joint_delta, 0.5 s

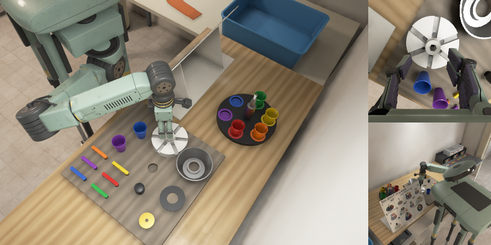R joints 67 106 -60 124 -60 102 15, 566 8 998, 3 3 -100, 77 -64 0, 66. Torso joints 605. Base. Camera 958 -302 1826, -37 37 -85, 67 74 4

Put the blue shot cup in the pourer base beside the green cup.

R660498555592567512399500 B500500500
